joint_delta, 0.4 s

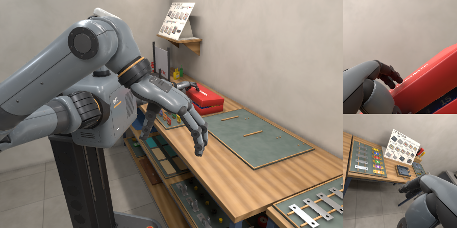R joints 120 124 -87 105 -76 85 -172, 422 -398 1198, 0 0 -100, 100 0 0, 96, tips 17 -13 122, 29 106 123, 6 107 125, -18 107 121. L joints -42 20 44 122 27 -24 16, 286 688 884, 49 41 -77, -59 -49 -63, 76, tips 17 0 124, 28 -92 124, 6 -93 125, -13 -40 67. Torso joints 577. Base. Camera 530 -813 1453, -23 88 -42, 97 24 -2

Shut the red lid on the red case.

L505483492492492530488498t500498500i500500500m500500500r500500500 B500500500
